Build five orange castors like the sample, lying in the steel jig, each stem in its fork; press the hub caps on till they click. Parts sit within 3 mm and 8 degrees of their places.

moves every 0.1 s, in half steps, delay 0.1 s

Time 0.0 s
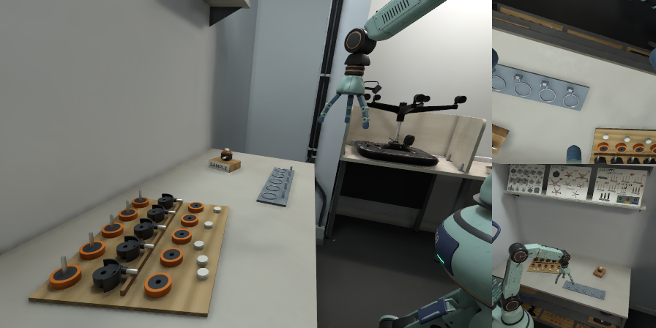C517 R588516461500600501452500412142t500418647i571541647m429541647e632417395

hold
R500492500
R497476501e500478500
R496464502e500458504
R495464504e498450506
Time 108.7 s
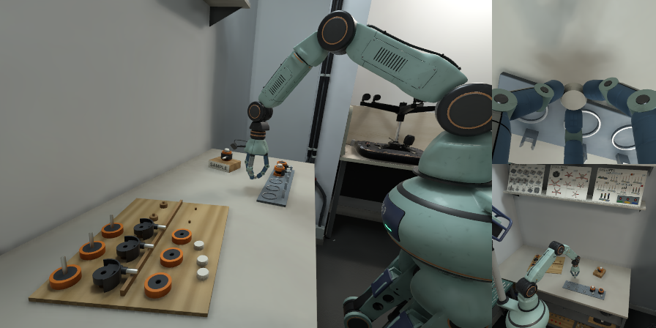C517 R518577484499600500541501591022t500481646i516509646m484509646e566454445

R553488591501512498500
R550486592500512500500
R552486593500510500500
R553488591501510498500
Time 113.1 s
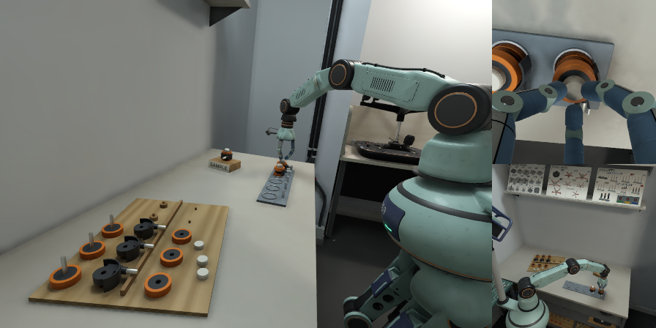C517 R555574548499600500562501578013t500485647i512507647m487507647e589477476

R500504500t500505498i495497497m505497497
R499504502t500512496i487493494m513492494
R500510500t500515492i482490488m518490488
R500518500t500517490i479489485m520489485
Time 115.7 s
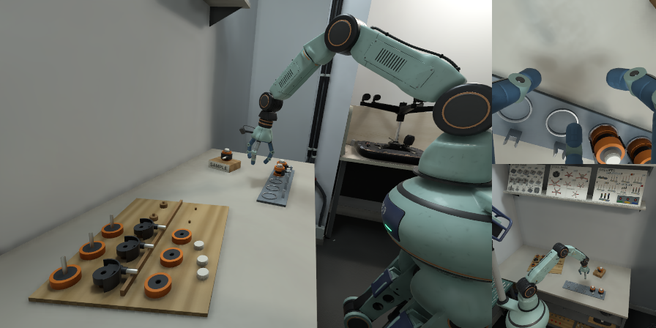C517 R514568500484599507531498595069t500457647i537521647m463522647e571451449

R433500419505480508500
R432500418505480508500
R431500419505480508500
R432502418506480509500
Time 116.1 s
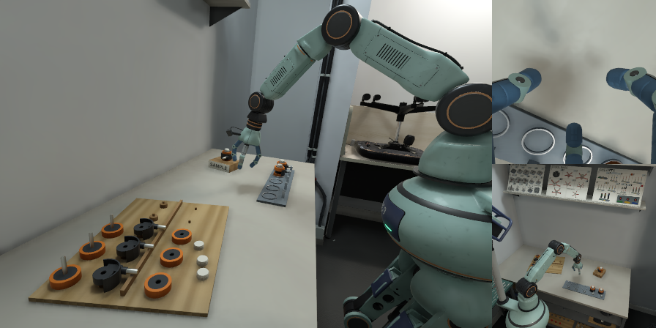C517 R498568482478597508516495599069t500457647i537521647m463522647e564450439

R433502419506480509500
R432500418505480508500
R432500421505480508500
R431502419505480508500
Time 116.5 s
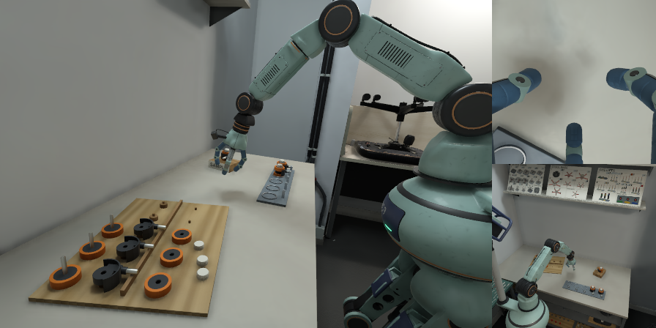C517 R485568466472596509503492600069t500457647i537521647m463522647e560450432

R432502418505480508500
R432500421506480509500
R432500421506480509500
R432500421505480508500
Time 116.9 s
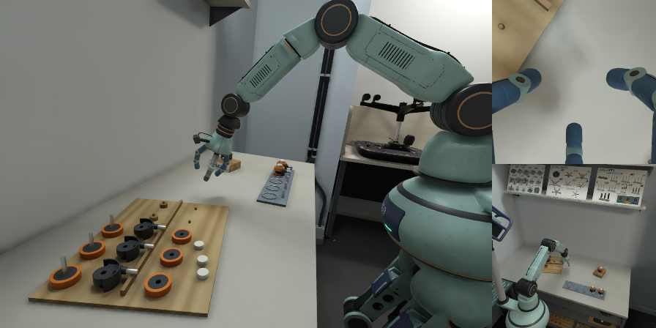C517 R468568446465593508486486598069t500457647i537521647m463522647e553454420

R432502418505480508500
R432502418505480510500
R432502421505480510500
R432502421505480508500
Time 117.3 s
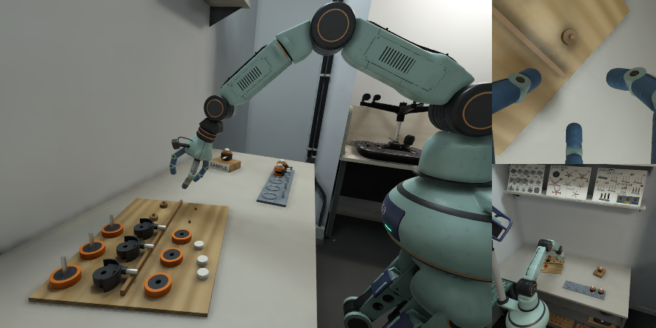C517 R452569428458591506473481594069t500457647i537521647m463522647e547461411

R432506421505480508500
R436512425505484508500
R445516434504490505500
R463518454501494503500
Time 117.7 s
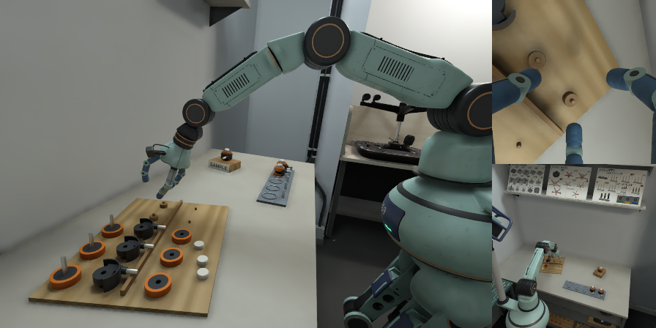C517 R438571412454589504463476590069t500457647i537521647m463522647e542472403

R479518477
R493512493
R498504499
hold
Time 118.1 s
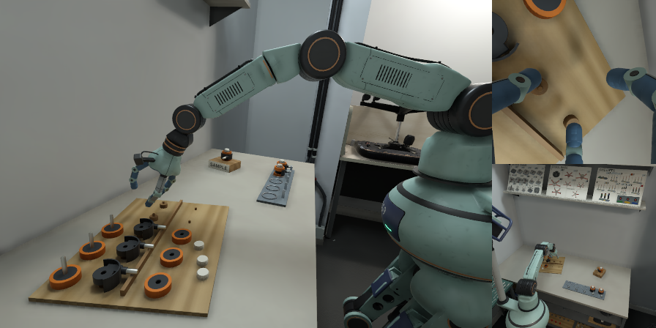C517 R436573409453588503462477589069t500457647i537521647m463522647e541476402

hold
R500500500
B500503500
B500508500
B500514500
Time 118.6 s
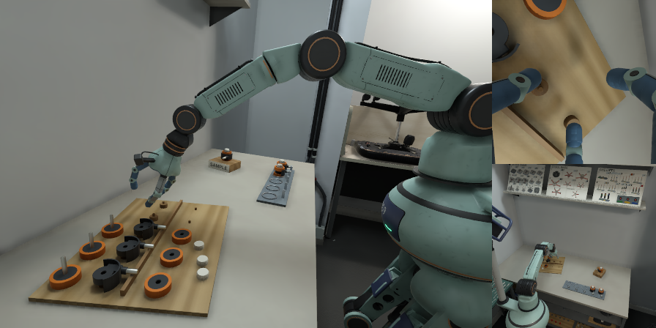C517 R436573408453588503462477589069t500457647i537521647m463522647e541476401

B500520500
B500525500
B500528500
B500531500
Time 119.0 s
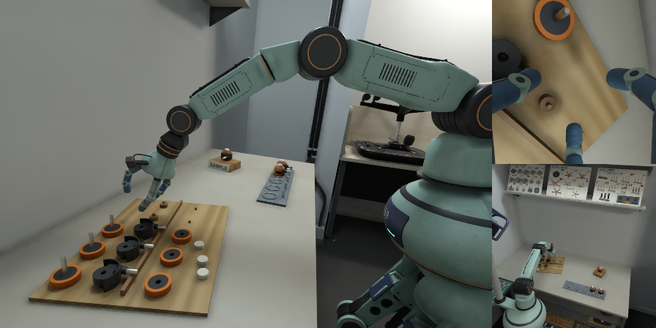C517 R433573399453588503462477589069t500457647i537521647m463522647e538476390

B500533500
B500535500
B500536500
B500535500
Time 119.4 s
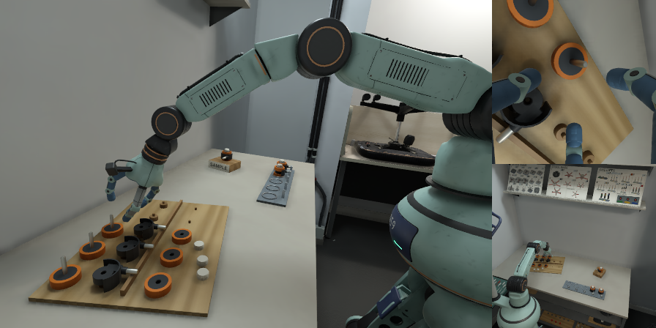C517 R429573385453588503462477589069t500457647i537521647m463522647e534476376

B500533500
B500529500
B500525500
B500522500
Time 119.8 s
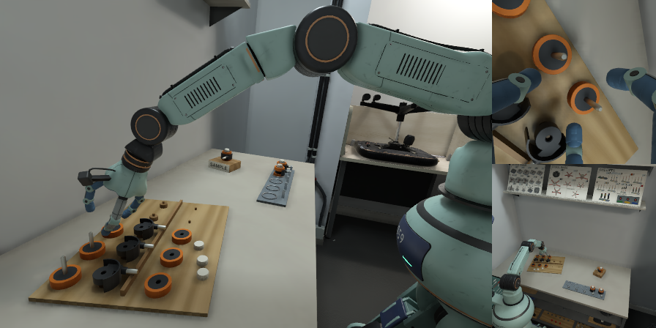C517 R425573371453588503462476589069t500457647i537521647m463522647e530476363

B499517500
B499512500
B500506500
hold
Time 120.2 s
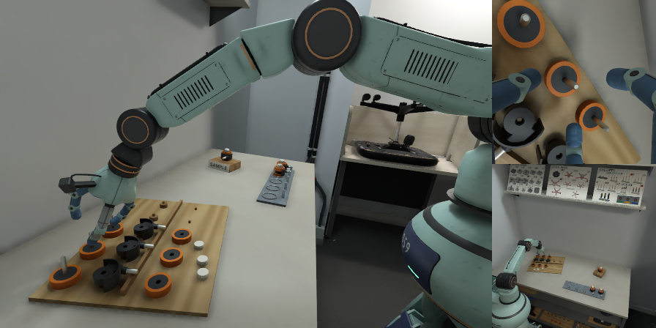C517 R423573364453588503462476589069t500457647i537521647m463522647e529476357

hold
hold
hold
hold
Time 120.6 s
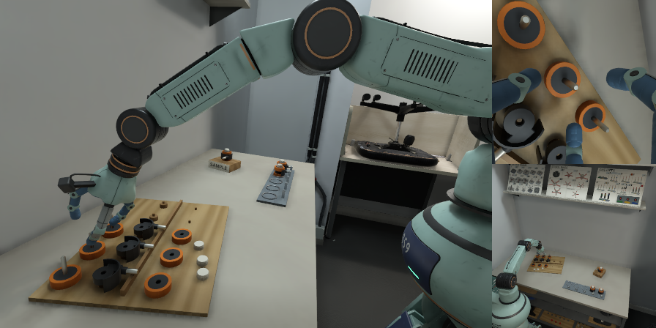C517 R423573365453588503462477589069t500457647i537521647m463522647e529476358

hold
hold
R494506501
R487516501
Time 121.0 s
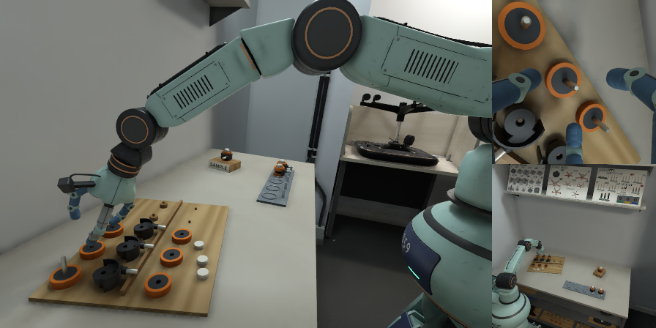C517 R423573364453588503462477589069t500457647i537521647m463522647e529476357

R478528505
R470536507
R475540505
R484536502
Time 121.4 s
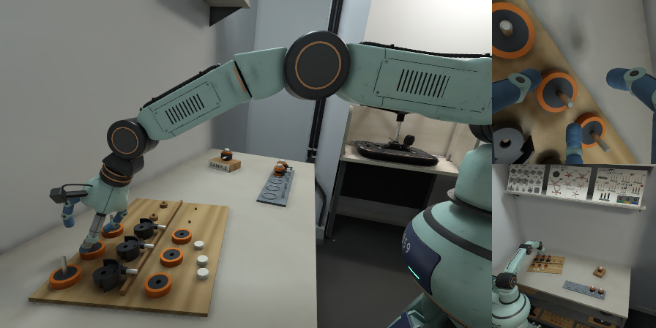C517 R418581366454589503462477589069t500457647i537521647m463522647e526491358

R493528500
R497522501
R499512502
hold
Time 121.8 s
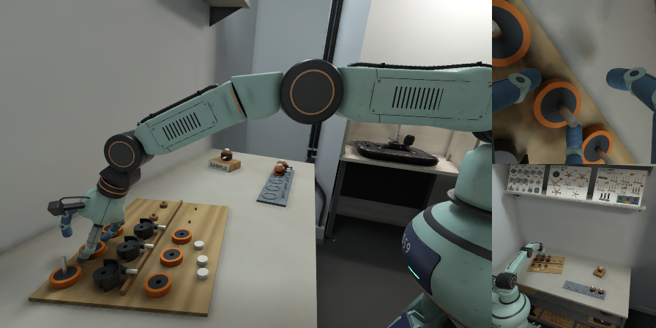C517 R417586366453588503462477589069t500457647i537521647m463522647e526497358

R500500500
hold
Rt500506500i494497500m505497500
Rt500502499i498499499m502499499
R500500500500502500500t500505499i493496498m507496498
Rt500505500i495497500m505497500
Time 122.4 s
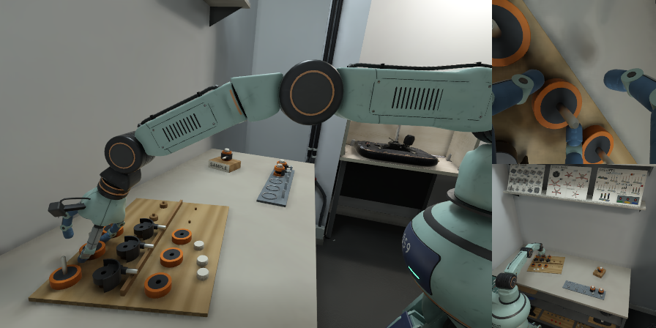C517 R417586366453588503462477589063t500461646i533519647m466520646e526498358

Rt500504500
Rt500499501i497498501m499500501
Rt500502499i499499499m502498499
Rt500506499i495497498m507496498
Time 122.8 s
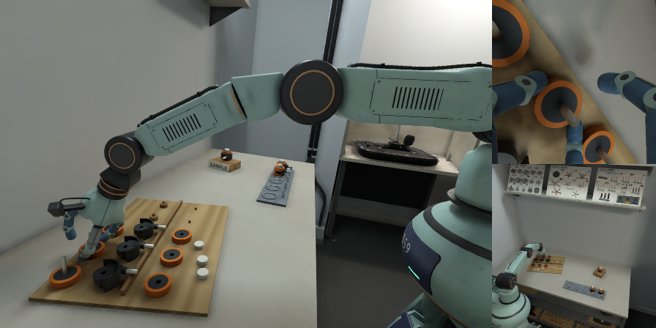C517 R417586366453588504463477590055t500463647i528516647m468519647e526497358

Rt500509498i491495497m511493497
Rt500509498i491495497m511493497
R500498500t500510498i493496498m510491497
R500486500i496497499m509489497
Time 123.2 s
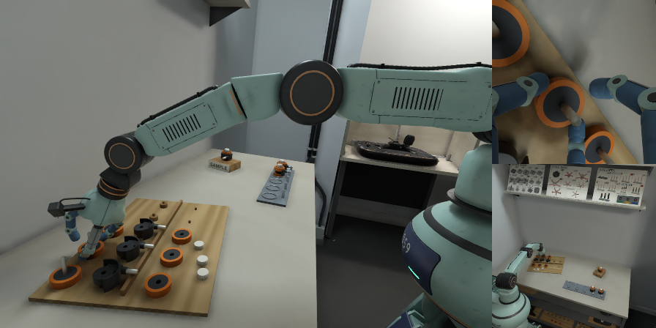C517 R417586366453588504463477590045t500466646i520511643m473520646e526497358

R504472505
R521458519
R542450534500498500500
R560456551500496500500m508487496
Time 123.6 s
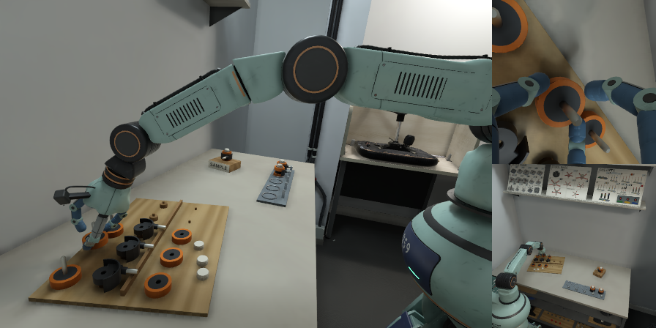C517 R421578370453588503462476589043t500466647i518510643m473520646e528482360

R573472564498492499500
R580484568499490497500
R580494568501490498500
R579498570501492498500i500501500m507488496
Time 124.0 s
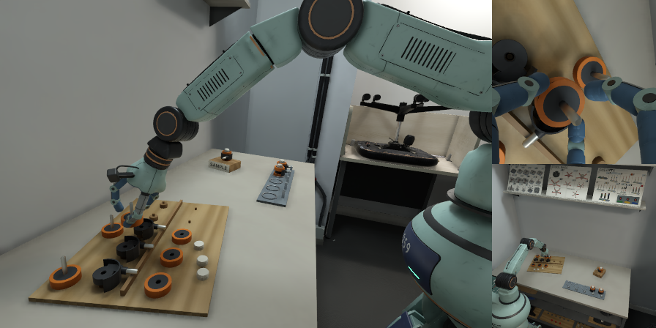C517 R438574384452588500456476587043t500466647i517510643m472519646e534464369

R580500571499492497500
R579500570498490499500
R580500568500490500500
R580500568501490498500
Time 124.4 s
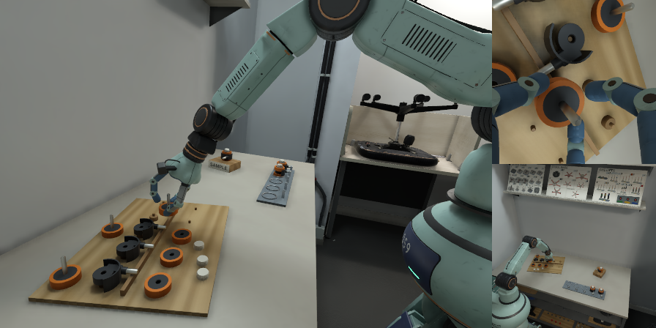C517 R456573399452588497451476584043t500466647i517510643m472519646e541455380

R581500569499490497500
R580502568498490499500t500510497m508487496
R579500570500490500500
R581500569501490498500
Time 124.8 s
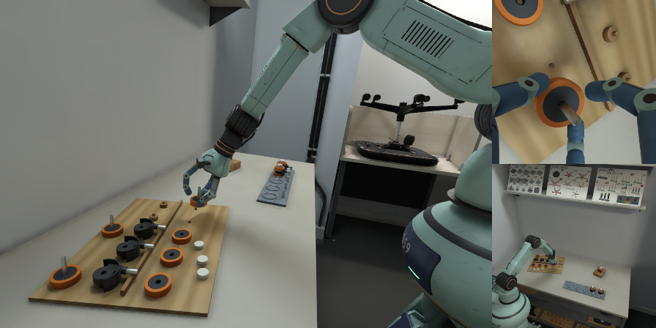C517 R471574413453588494446477581043t500466647i517510643m471519646e547452387

R581500569501490498500
R578500567500490500500
R580502568498490499500
R580502568498490499500
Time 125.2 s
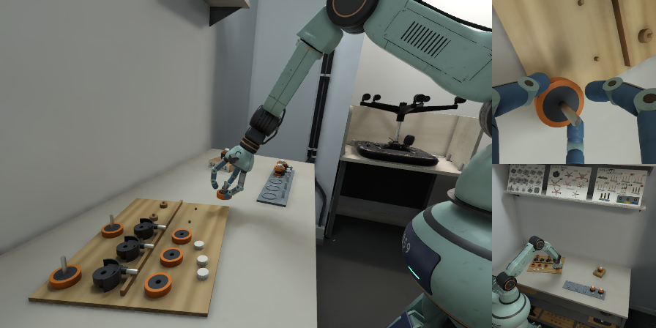C517 R491573430454588490439476576043t500466647i517510643m471518646e557449401

R580502568500490500500
R579500570501492498500
R579500570501492498500
R579502570500490500500m507487497
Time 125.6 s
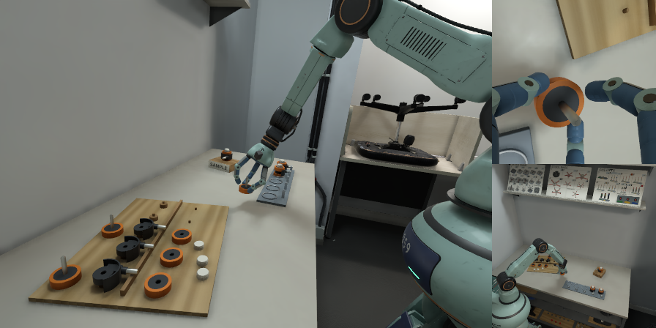C517 R509574445455588487434476571043t500466647i517510643m471518646e567449411

R576504566500490500500
R573508564500494500500
R566512557498496499500
R545516541
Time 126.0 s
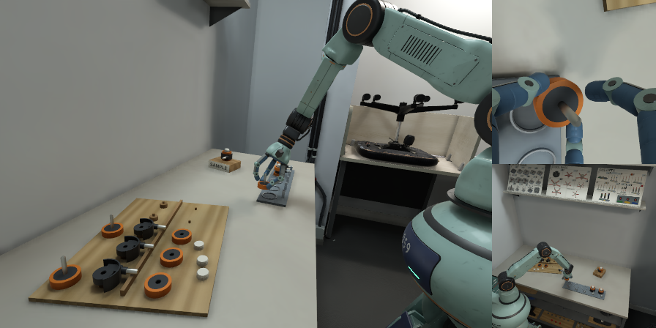C517 R525575459455588484430477567044t500466647i517510643m470518647e576452420

R523516520501500498500
R509510508
hold
hold
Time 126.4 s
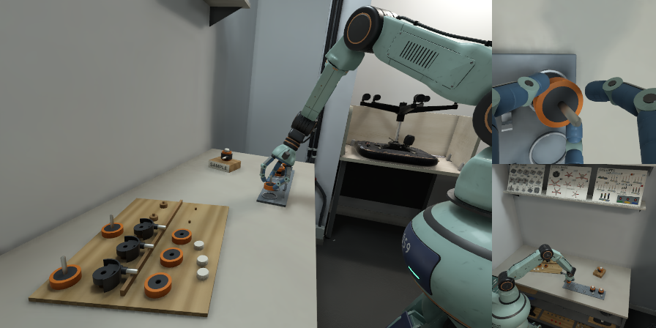C517 R528578462456588484430477567044t500466647i517510643m470518647e577455422

hold
R500512500
R502524501502500501500
R502530501
R502530501501500503500m510488496
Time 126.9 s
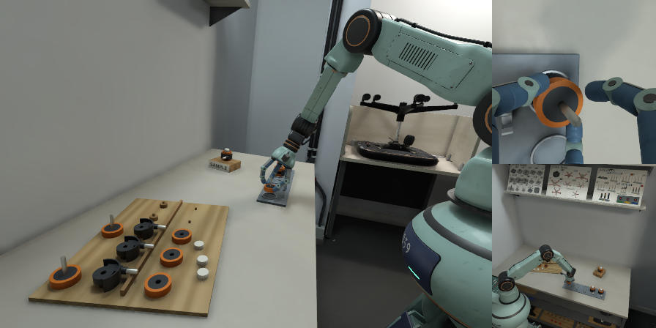C517 R528581462455588485430476567044t500466647i517510643m470518647e577457424

R502528501
R502520501
R501510498
R500504500
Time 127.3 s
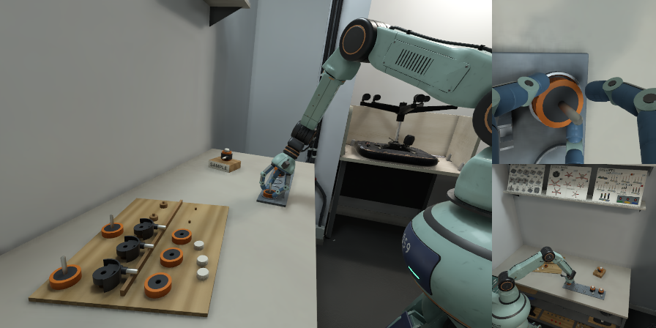C517 R529586462455588485430475567043t500466647i517510643m471518647e577461425

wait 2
Rt500507498m507492497
R500500500t500502499m502497499
Rt500499500i501501500m499500500
R500498500t500497500i503502500m497501500
R500494500t500495500i505503500m496502500
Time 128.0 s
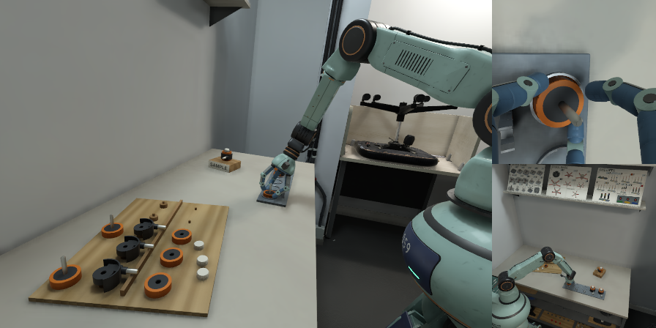C517 R529586462455588485430475567046t500464647i518511643m470519647e577461425

R500486500t500490500i515508502m491504500
R500474500t500494500i515508503m494502500
R500466500t500498500i513507503m497501500
R497466498m500499500
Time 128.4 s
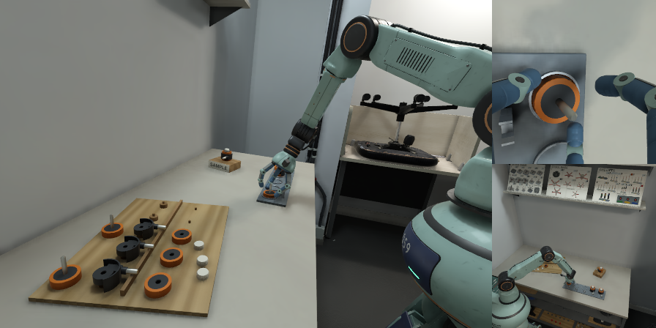C517 R529582462455588485430475567067t500456647i531518645m463522647e577457424

R491470492
R470476469i502501500
R449482443500502500500
R434488426
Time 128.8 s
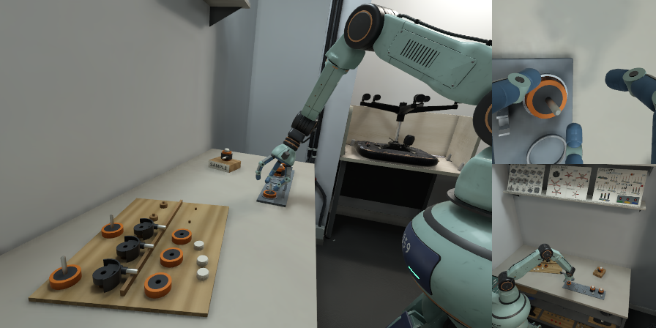C517 R524576457454588485430475567069t500457647i536521646m463521647e574451418

R430492421500502500500
R428496420
R426498419500502500500
R428500420500504500500
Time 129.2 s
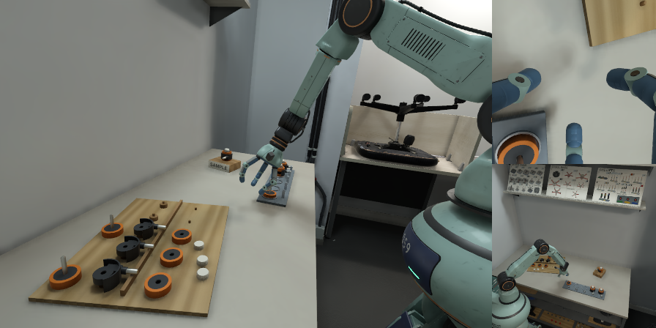C517 R508574440454588486431475568069t500457647i537521646m463521647e565448408

R428498420
R428498420498502499500
R428498420498502499500
R428498420500502500500
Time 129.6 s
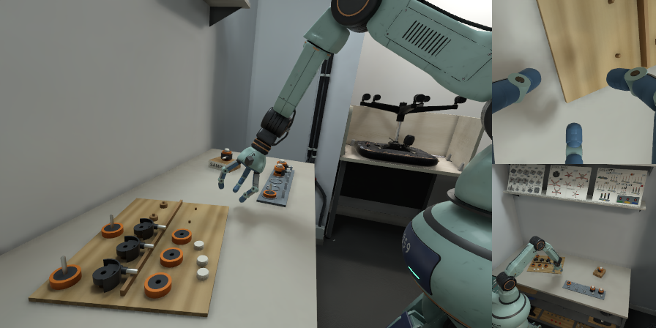C517 R492574422455588487433476570069t500457647i537521646m463521647e556447397

R426498419500504500500
R426500419
R428500420499502502500
R427498422501504503500
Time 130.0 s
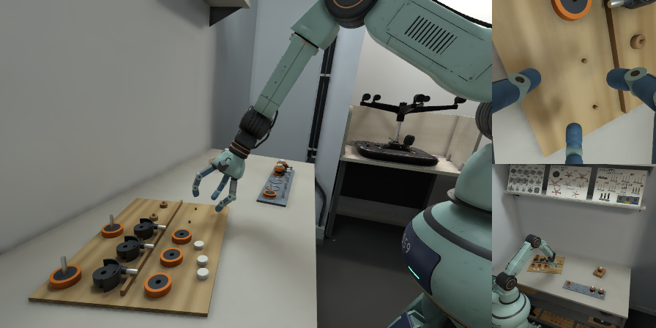C517 R476574404455588488434476571069t500457647i537521646m463521647e548449385

R428498423
R426498419500502500500
R426498419
R428500420500502500500
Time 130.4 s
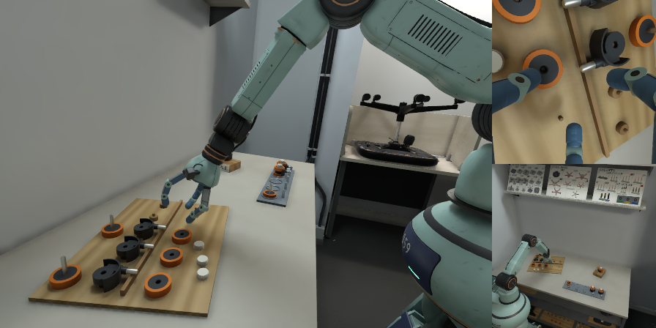C517 R460574386455588489436476573069t500457647i537521646m463521647e541453374

R426500419499504502500
R425498421499504502500
R425498421
R426498419500504500500
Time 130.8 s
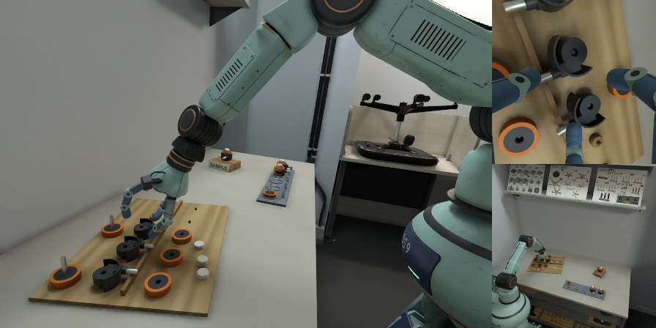C517 R444574369454588490437476574069t500457647i537521646m463521647e534461364

R428498420
R432500425499502502500
R441500433499502502500
R454500449499502502500
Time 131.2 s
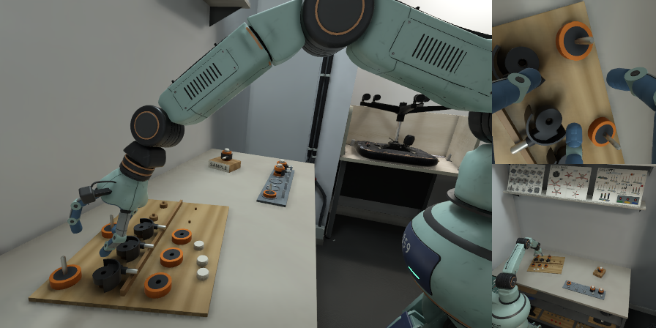C517 R428574352455589490438477575069t500457647i537521646m463521647e529473354

R472500470
R488500485
hold
hold
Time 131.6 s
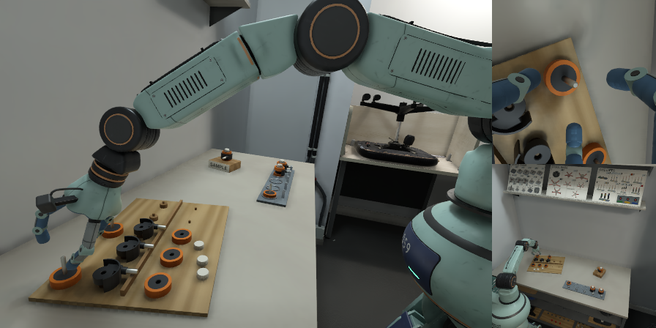C517 R423573346454588490439477576069t500457647i537521646m463521647e528477352

hold
R494506501
R487514499
R477528495
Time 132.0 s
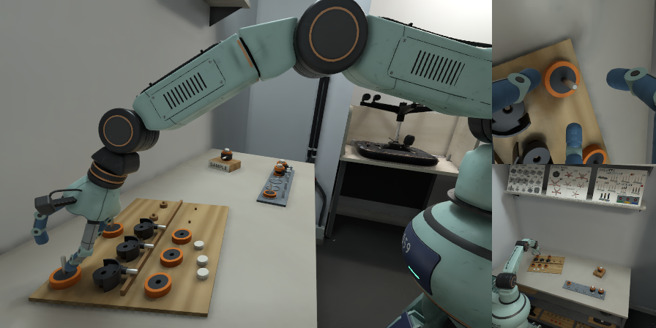C517 R422574346454588490439476576069t500457647i537521646m463521647e528478352

R471538493
R474542495
R485538497
R494530498
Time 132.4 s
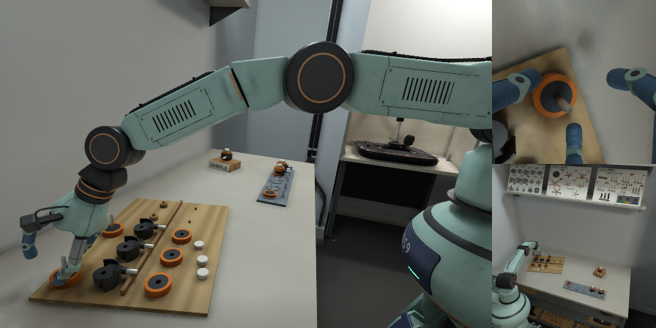C517 R417583345454588490439477576069t500457647i537521646m463521647e526495351

R498522499
hold
hold
hold
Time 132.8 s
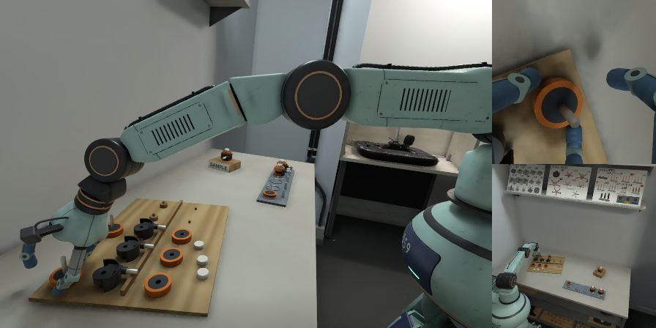C517 R416586344454588490439476576069t500457647i537521646m463521647e526498351

hold
Rt500506500i495497500m505497500
Rt500501500i498499500m502499500
Rt500505499i494496499m507496499
Rt500505500i496498500m505497500
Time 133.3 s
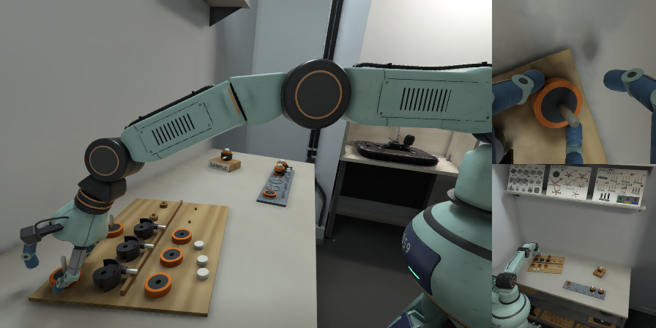C517 R416586344454588490439476576063t500460646i534519646m466520647e526498351

Rt500505500i496498500
Rt500501500i497498500m501500500
Rt500498500i496498501m499500500
Rt500503500i498499500m504497499
Rt500507499i495497499m508495498
Rt500511497i491495496m513492496
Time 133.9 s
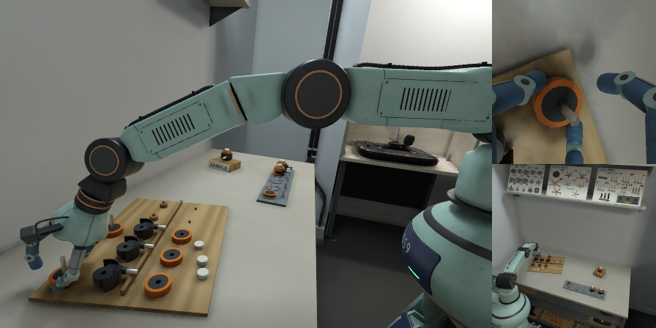C517 R416586344454588490439476576054t500463647i528516647m469518647e526498351

hold
R500486500t500510497i493496497m511490496
R501470503i497498499m509488496
R512448515
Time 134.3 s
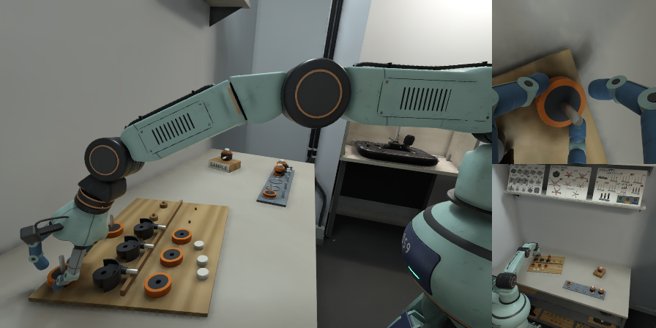C517 R416584344454588490439476576044t500466646i519511643m473520646e526495351

R527432532m508487496
R545436553
R560454570501502498500
R566474578
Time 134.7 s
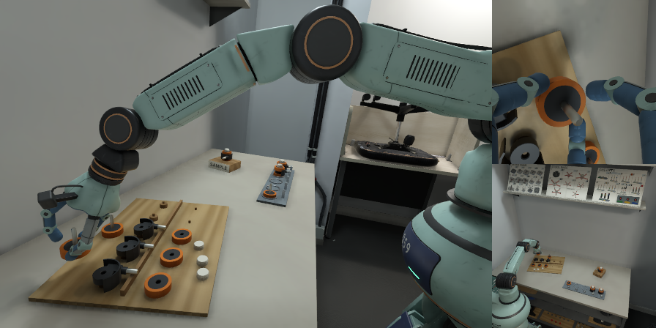C517 R424571353453588491440476576043t500466646i518511643m473520646e530472357

R568486582499502497500
R568496582m508486497
R570498583500502500500
R572500584500502500500
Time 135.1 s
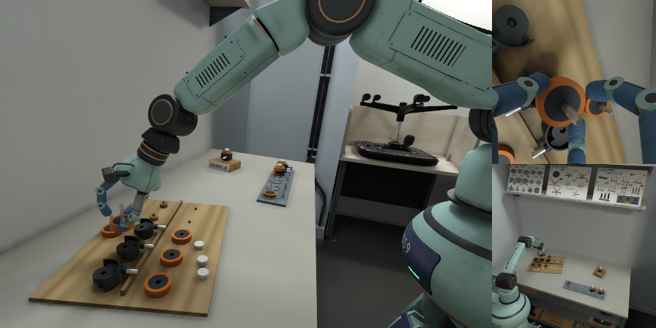C517 R439569371453588491441476577044t500466646i518511643m472519647e536458367

R572500584499502497500
R570502583499502497500
R568500582501502498500
R570500583501502498500
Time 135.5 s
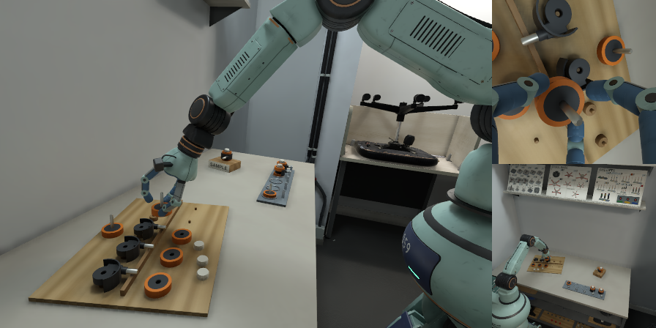C517 R454569390453588492442477578044t500466646i518511643m472519647e543451377

R571502582500502500500
R570500583500502500500
R570500583501502498500
R568500582501502498500
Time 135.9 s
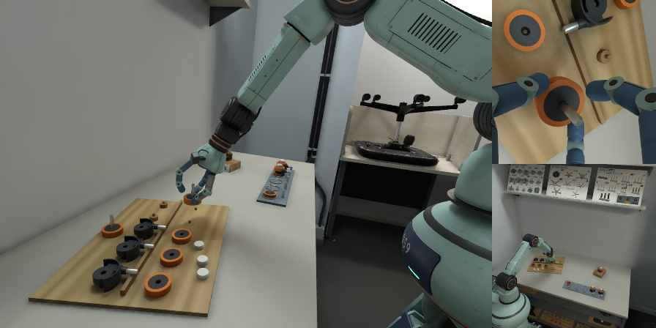C517 R470568408453588493443476579044t500466646i518511643m472519647e550447387

R570500583
R569502581498502499500
R570500583
R568500582500502500500
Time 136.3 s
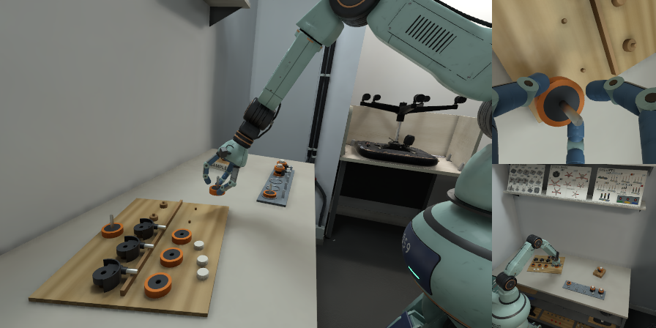C517 R485569427453588493444477580044t500466646i518511643m472519647e557446398

R569500581
R569502581501504498500m509486495
R568500582
R570500583
